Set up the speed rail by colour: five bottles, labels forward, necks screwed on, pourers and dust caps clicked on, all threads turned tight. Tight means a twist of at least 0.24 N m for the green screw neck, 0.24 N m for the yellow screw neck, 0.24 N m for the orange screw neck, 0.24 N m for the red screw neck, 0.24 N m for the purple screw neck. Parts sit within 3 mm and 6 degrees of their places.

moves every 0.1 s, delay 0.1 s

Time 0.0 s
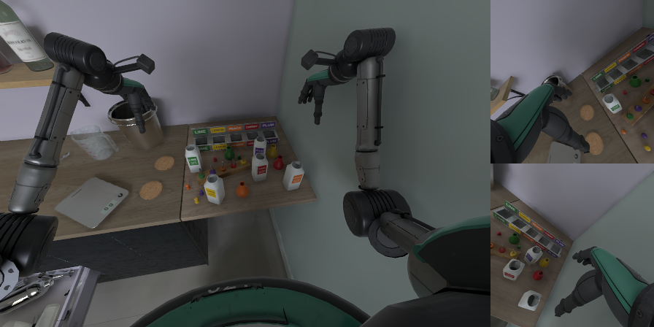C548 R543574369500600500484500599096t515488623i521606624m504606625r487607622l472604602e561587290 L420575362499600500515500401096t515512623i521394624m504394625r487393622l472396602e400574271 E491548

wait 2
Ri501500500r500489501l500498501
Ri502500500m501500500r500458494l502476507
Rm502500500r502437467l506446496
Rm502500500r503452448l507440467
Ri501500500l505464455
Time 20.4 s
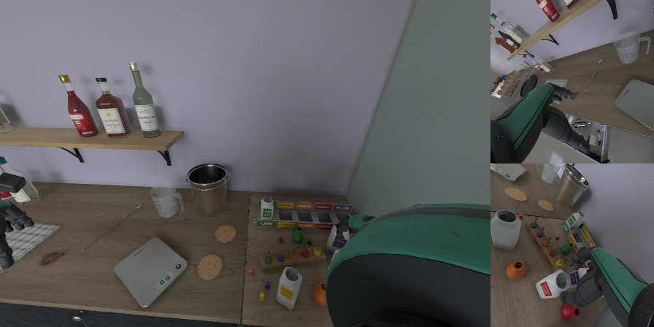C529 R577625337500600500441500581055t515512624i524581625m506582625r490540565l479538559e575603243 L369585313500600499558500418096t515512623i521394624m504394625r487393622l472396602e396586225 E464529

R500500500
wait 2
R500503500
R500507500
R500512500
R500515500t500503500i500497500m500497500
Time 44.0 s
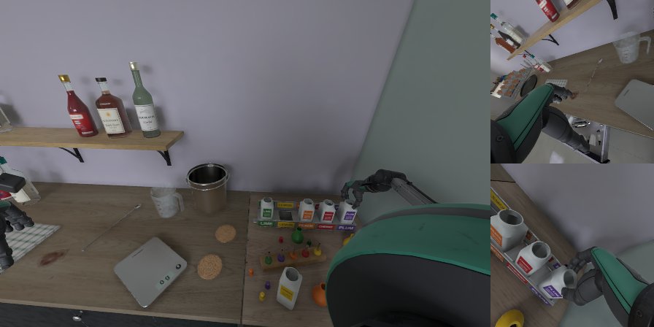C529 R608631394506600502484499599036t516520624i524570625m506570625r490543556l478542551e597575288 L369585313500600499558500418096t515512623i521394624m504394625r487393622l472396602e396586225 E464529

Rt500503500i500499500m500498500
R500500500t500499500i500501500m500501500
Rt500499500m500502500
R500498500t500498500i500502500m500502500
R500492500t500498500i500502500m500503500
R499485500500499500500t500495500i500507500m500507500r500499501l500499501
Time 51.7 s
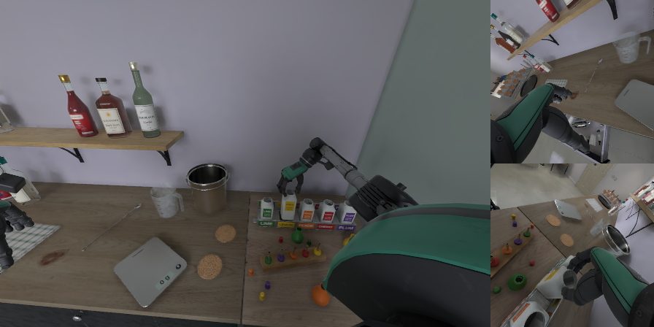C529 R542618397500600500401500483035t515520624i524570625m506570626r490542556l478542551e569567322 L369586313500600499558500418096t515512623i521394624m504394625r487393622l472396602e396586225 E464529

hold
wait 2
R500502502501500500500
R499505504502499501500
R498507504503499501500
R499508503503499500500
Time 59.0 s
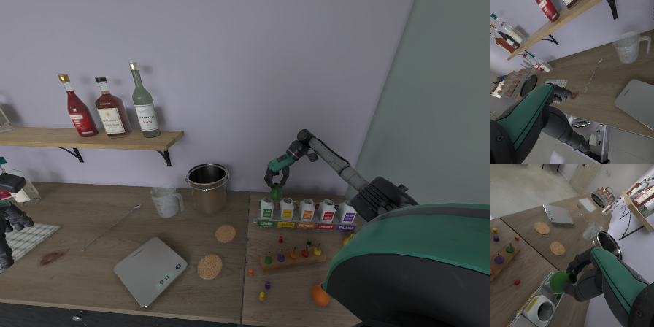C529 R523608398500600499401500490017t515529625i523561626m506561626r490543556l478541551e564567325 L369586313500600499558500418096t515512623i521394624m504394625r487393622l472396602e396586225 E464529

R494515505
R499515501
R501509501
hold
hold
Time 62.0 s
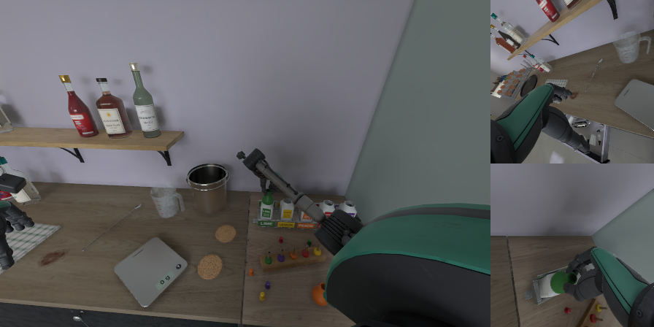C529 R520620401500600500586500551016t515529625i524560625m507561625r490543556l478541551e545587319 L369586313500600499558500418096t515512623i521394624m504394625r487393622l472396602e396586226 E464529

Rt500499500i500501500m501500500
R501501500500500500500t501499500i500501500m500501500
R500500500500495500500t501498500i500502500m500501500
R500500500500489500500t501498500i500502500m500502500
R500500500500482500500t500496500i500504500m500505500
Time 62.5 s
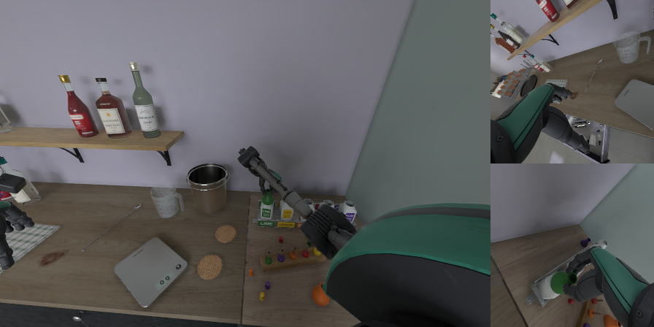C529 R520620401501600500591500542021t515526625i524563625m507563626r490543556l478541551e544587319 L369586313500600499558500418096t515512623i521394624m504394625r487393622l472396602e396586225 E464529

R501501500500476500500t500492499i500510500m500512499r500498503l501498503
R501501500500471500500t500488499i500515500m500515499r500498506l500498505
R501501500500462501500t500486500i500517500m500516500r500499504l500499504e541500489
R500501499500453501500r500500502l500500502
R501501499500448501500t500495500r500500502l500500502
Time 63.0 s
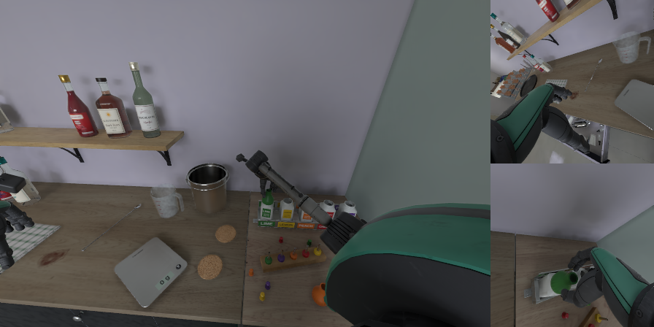C529 R520621401501600500556500583055t515512624i524581625m507582625r490541561l478540555e562588313 L369586313500600499558500418096t515512623i521394624m504394625r487393622l472396602e396586225 E464529

R501501499500447501500
R501501500500447501500r500500502
R500501500500447501500r500500502l501500502
R500501501500448501500r500500502
R501501501500449502500r500500502
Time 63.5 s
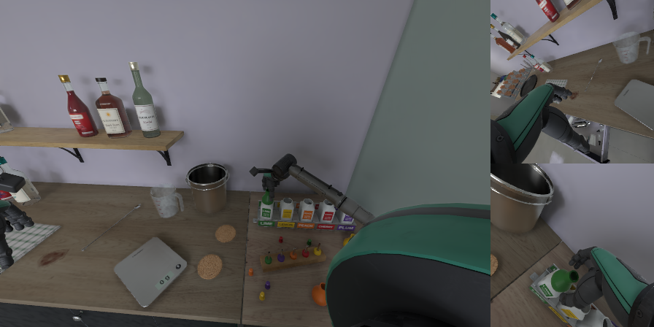C529 R520622400502600500465501594060t515509624i524584625m507585625r490541564l478539558e578579309 L369585313500600499558500418096t515512623i521394624m504394625r487393622l472396602e396586225 E464529

R501501501500450502500l500500501
R501500502500450501500
R500501501500454501500
R499501501500461501500
R499505500500474501500
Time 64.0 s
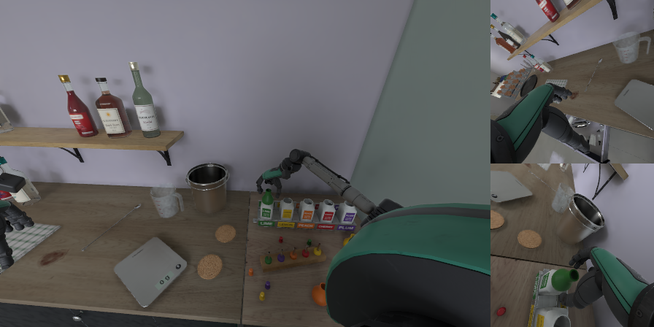C529 R520623400500600500406500535060t515509624i524584625m507585625r490541565l478539559e569577317 L369585313500600499558500418096t515512623i521394624m504394625r487393622l472396602e396586225 E464529

R500511499500488500500t500501500i500499500m500499500
R501517498t500506500i500495500m500495500
R501519499
R500514500t500505500i500495500m500495500
R500507500t500504500i500495500m500495500
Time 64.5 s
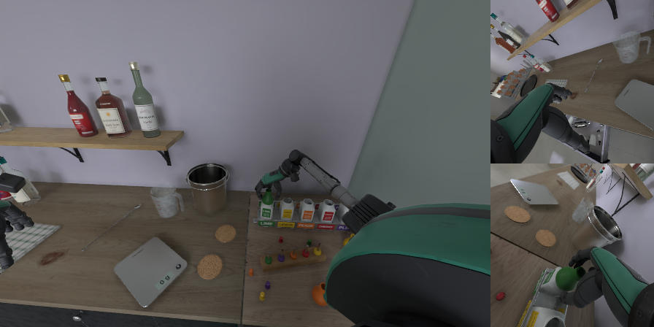C529 R520630400500600500402500519051t515514624i524580625m507580625r490541565l478539559e565578319 L369585313500600499558500418096t515512623i521394624m504394625r487393622l472396602e396586225 E464529

Rt500504500i500500501m500495500
Rt500501500i499500500m499500500
Rt500508499i499496499m499497499r500500499l501500499
R501500500500508500500t501516498i499491499m500493498r500500497l501500497
R501500500500521500500t502520496i499489498m500490497
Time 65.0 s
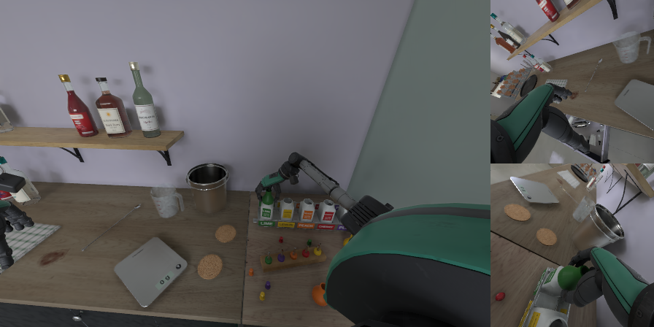C529 R520630400500600500402500520047t515516624i523578625m506578625r490541565l479539559e566579318 L369585313500600499558500418096t515512623i521394624m504394625r487393622l472396602e396586225 E464529

R501500500500535500500i499490499r500500497l501500497
R500501499500546500500t501520496i499488498m500489497r500500497e522515474
R499501498500552500500m500489498l500500498e505530472
R499501499500555500500r500500497l500500498e492533475
R500501499500556500500t503520496l500500498
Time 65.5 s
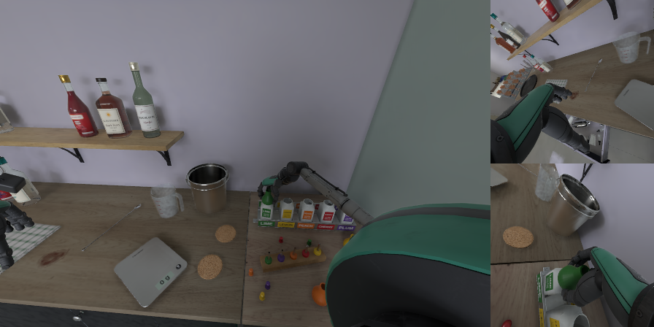C529 R519631400500600500440500580045t514518624i524578625m507577625r490541560l479539555e572589306 L369585313500600499558500418096t515512623i521394624m504394625r487393622l472396602e396586225 E464529

R499501500500556499500r500501497l500501498
R499501500500556499500
R499500500500557499500
R499501500499557499500r499501499l500501499
R499501501499557499500
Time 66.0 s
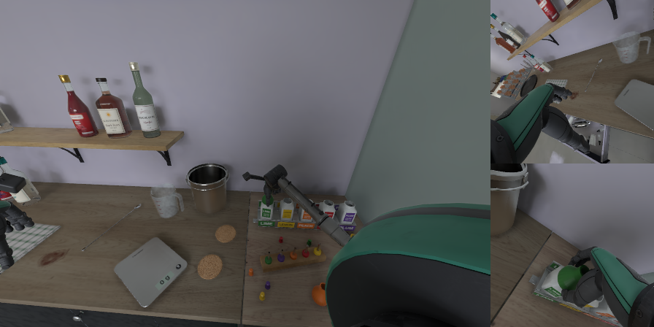C529 R520631400499600500535500594045t515517624i524577625m507577625r490541557l479540552e555597307 L369586313500600499558500418096t515512623i521394624m504394625r487393622l472396602e396586225 E464529

R499500501499556499500
R499500501499556499500
R499500501499551499500
R499500500499543499500t504522496i499491499r500501499l500501499
R499499500499529499500t503511499i500496500m500495499
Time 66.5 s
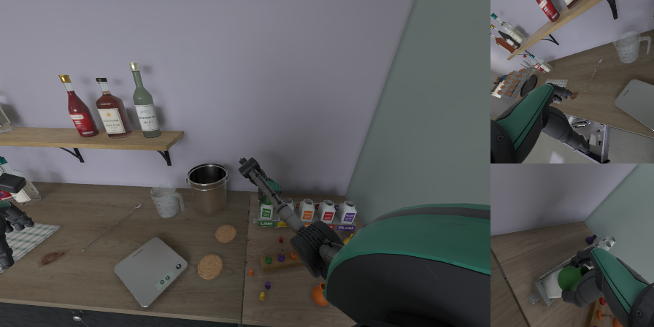C529 R520631401499600501596500526045t513516624i524576625m506576625r490542557l478541551e530589317 L369586313500600499558500418096t515512623i521394624m504394625r487393622l472396602e396586226 E464529

R499499500499514499500t501500500i501500500m500499500r500499500l500499500
R499499500499503500500t501499500i500501500m500501500r500499501l500499501
R499499500499496500500t501499500i500502500m500501500
R499499500499490500500t501499500i499502500m500502500
R499499500500484500500t501498500i500503500m500503500
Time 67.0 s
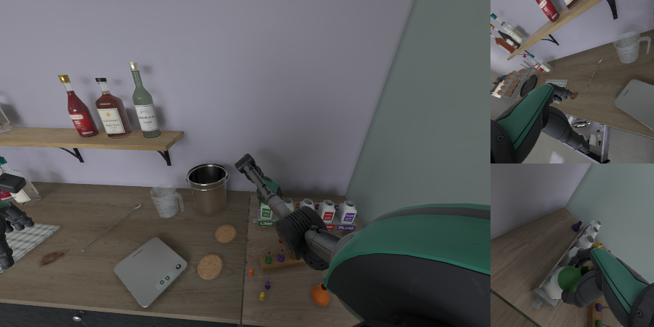C529 R520630401500600500599500512049t513514624i524578625m506578625r490542557l478541552e528587318 L369586313500600499558500418096t515512623i521394624m504394625r487393622l472396602e396586225 E464529

R499500499500478500500t501494500i500506500m500507500r500500502l501500501
R500500499500472500500t501495500i500505500m500505500r500499506l500500503
R501501499500465500500t501497500m500503500l500499504e536518485
R501500499500456501500r500500503
R501500499499450501500r500500502
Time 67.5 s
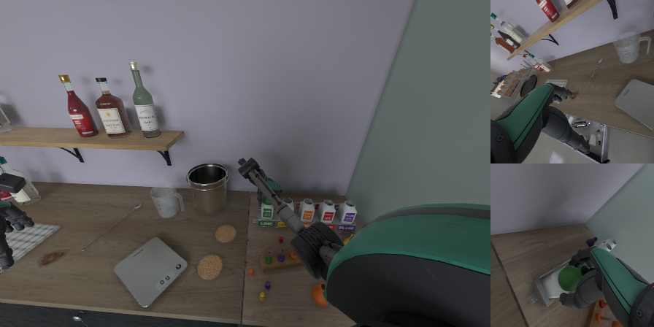C529 R520631400501600500582499557060t515509624i524584625m506584625r490541562l478540555e543596311 L369586313500600499558500418096t515512623i521394624m504394625r487393622l472396602e396586225 E464529

R501499499500448501500r500500502l501499503
R501500500500447501500t500501500r500500502
R501500500500447501500r500500502l501499503
R501499500500447501500
R501499500500448501500
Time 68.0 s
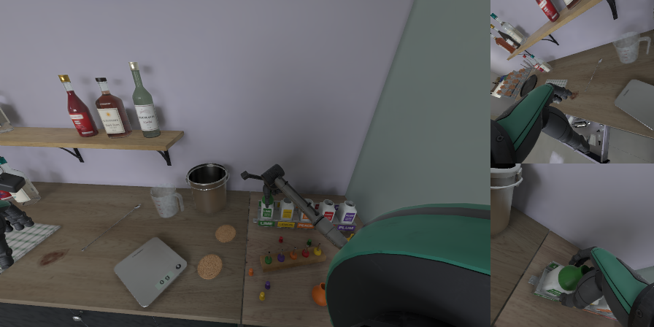C529 R519631400501600499502501600060t515509624i524584625m506584625r490541565l479539559e566595304 L369585313500600499558500418096t515512623i521394624m504394625r487393622l472396602e396586225 E464529

R501500501500448501500
R501499502500448502500
R501499502499448502500
R502499502499448501500
R501499501500451502500t500505500i500495500m500495500
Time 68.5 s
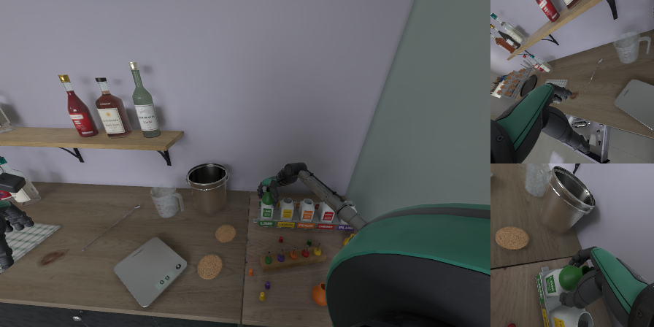C529 R520631400501600499420501560060t515509624i524584625m506584625r490541566l479539560e569585311 L369585313500600499558500418096t515512623i521394624m504394625r487393622l472396602e396586225 E464529

R500498501500459502500
R499498500500472501500t500505500i500495500m500495500
R499498500500487500500t500504500i500495500m500495500
Rt500504500i500495500m500495500
Rt500499500i499500500m500495500
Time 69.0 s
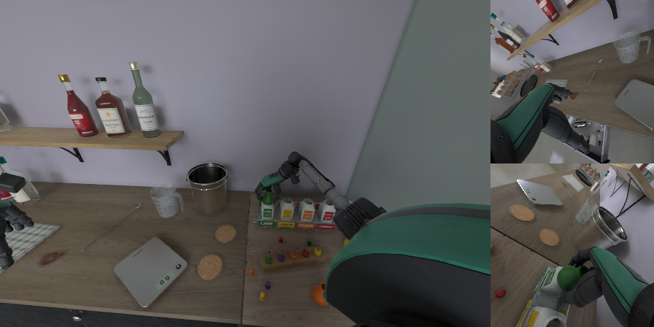C529 R520630400500600500401500513048t515514624i524578625m506577626r490541566l479539560e561580319 L369586313500600499558500418096t515512623i521394624m504394625r487393622l472396602e396586225 E464529

R501500500500507500500t500504500i500498500m500498500
R501501500500520500500t501513498i500495499m500496498r500500498l500501498
R501501499500534499500t502522496i499491498m500492497r500500497l501500497
R501501499500545499500t502521496i499490498m500490497r500500497l501500497
R500500498500551500500t503521496i499488498m499489497r500500497l501501497
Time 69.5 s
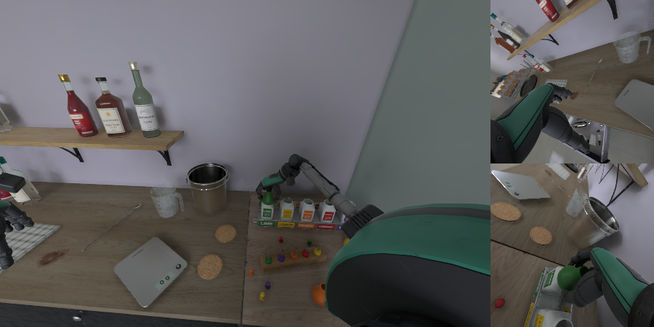C529 R520631400501600499411501546045t514517624i524577625m507576625r490541563l479539557e570585311 L369586313500600499558500418096t515512623i521394624m504394625r487393622l472396602e396586225 E464529

R500500498501553500500r500500497l501500498e513514478
R499501499501554500500r500500497l500500498
R499501500500555500500r500500497l500500498
R499500500500556499500
R499500500500556499500r500501497l500501498
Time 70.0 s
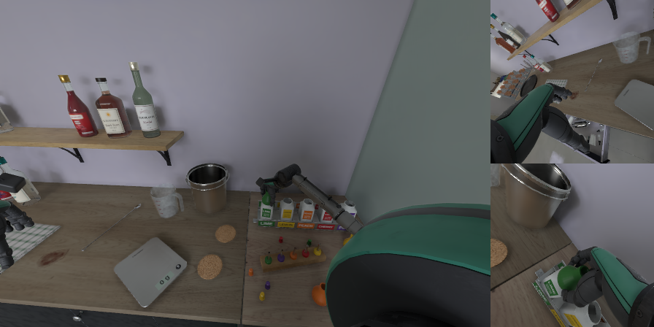C529 R520631400499600499485500599045t514517624i524577625m506576625r490541559l479540553e568593305 L369585313500600499558500418096t515512623i521394624m504394625r487393622l472396602e396586225 E464529

R499500500500556499500
R499500500500557499500
R499500500500557498500
R499500501499556498500m500490498r499501499l500501499
R499500501499553499500
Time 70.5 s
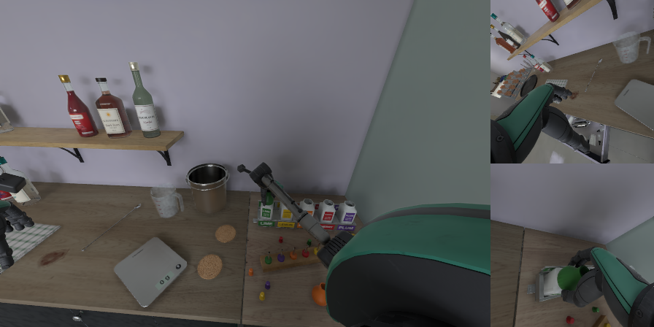C529 R520631400499600500575500566045t514516624i524576625m506576625r490541557l479541552e542595312 L369585313499600499558500418096t515512623i521394624m504394625r487393622l472396602e396586226 E464529

R499499501500545499500
R499499500500532499500t503513498i499493499m500494498
R499499500499517499500t501502500i500499500m500499500
R499498501499505499500t501499500i500501500m500501500
R499498500499497500500t501499500i500502500m500501500
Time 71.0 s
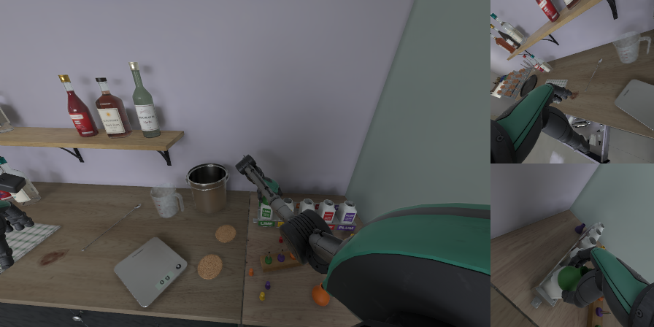C529 R520631400500600500599500513047t513515624i524577625m506577625r490542556l478541551e529587318 L369586313500600499558500418096t515512623i521394624m504394625r487393622l472396602e396586225 E464529

R499499500500491500500t501498500i500502500m500502500
R500499500500485500500t501498500i500502500m500502500
R500500500500479500500t501495500i500506500m500506500r501499502l500499501
R501500499500474500500i500505500r500499504l500499503e528514489
R500501499500468500500
